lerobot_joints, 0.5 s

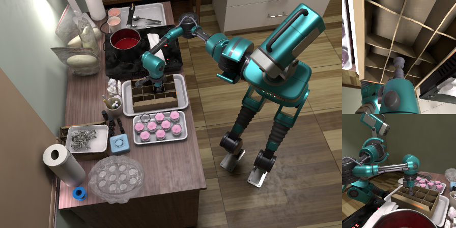R joints 138 119 -106 113 -98 91 -170, 238 -463 47, 0 0 -100, -26 -97 0, 40. Torso joints 318. Camera 893 135 1221, -41 -34 -84, -56 83 -6
{"j1.pos": 137.7, "j2.pos": 119.0, "j3.pos": -105.8, "j4.pos": 113.0, "j5.pos": -97.9, "j6.pos": 90.9, "j7.pos": -170.0, "grip.pos": 100, "t1.pos": 318.3}

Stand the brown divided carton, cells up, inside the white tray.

{"j1.pos": 134.6, "j2.pos": 116.4, "j3.pos": -88.3, "j4.pos": 112.7, "j5.pos": -90.3, "j6.pos": 104.2, "j7.pos": -168.8, "grip.pos": 100, "t1.pos": 319.8}
